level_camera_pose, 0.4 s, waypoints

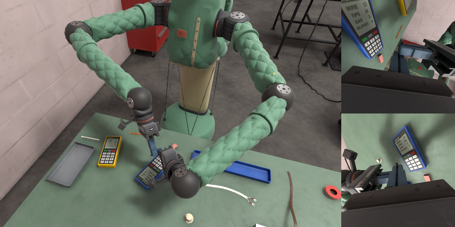R -61 645 418, 23 82 -52, -38 57 73, 4. L -38 653 424, -39 46 80, -17 -89 43, 3. Camera 761, 0 72 69, 100 0 0
R485661355523582448462557573004 L490663356461546580483411543003

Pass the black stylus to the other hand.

R485661354523582448462556573027 L491663356461546580483411543001
